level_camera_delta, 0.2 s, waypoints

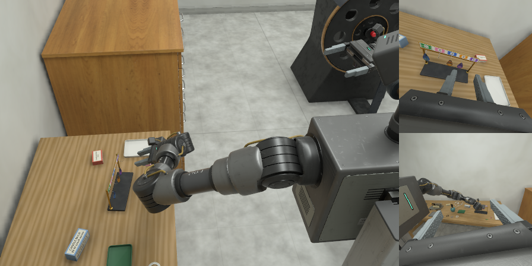R 452 611 1030, -94 7 -33, -33 -12 93, 110. L -226 1025 996, -82 54 17, 11 -15 98, 40. Camera 1184, 0 67 75, 100 -1 0

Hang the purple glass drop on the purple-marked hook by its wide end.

R500500500500500500500 L496528502492494518495
